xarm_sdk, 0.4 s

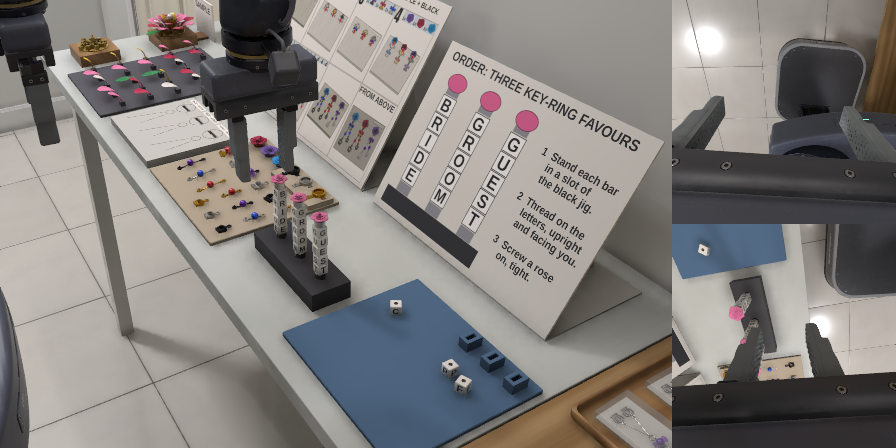R 466 31 208, 1 0 -100, -100 -3 -1, 40. L 261 217 230, 0 0 -100, 0 -100 0, 110. Base. Camera 230 -654 615, 35 75 -56, 91 -42 0
right.set_servo_cartesian([466.5, 30.8, 208.4, -179.7, 0.1, -88.3])
right.set_gripper_position(307)
left.set_servo_cartesian([261.3, 217.1, 230.0, 180.0, 0.1, 0.0])
left.set_gripper_position(850)
base.move(0.0, 0.0, 0.0)

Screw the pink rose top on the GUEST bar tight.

right.set_servo_cartesian([464.6, 30.6, 209.5, -180.0, -0.3, -86.3])
left.set_servo_cartesian([261.7, 217.2, 230.0, 180.0, 0.1, 0.0])
